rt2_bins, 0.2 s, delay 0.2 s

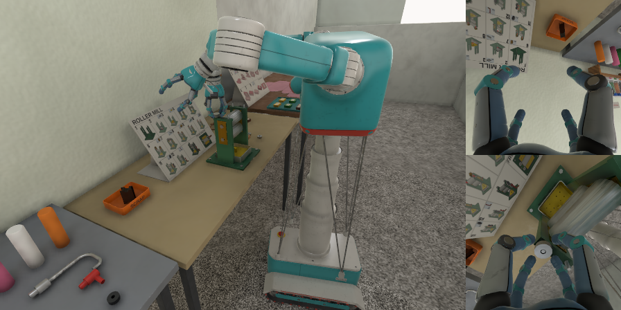R 469 36 249, 0 0 -100, -94 34 0, 39, tips 0 -26 123, 26 0 123, 0 26 123, -27 0 123. L 546 237 381, 77 10 -63, -53 66 -54, 96, tips 0 55 123, 55 0 123, 0 -55 123, -55 0 123. Base. Camera 152 1015 619, 22 -84 -49, -97 -22 -6

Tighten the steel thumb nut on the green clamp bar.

0 128 128 128 128 128 211 176 128 128 128 128 128 128 128 128 128 128 128 128 128 128 128 128 128 128 60 128 128 128 128 128 128 128 128 128 128 128 128 128 128 128
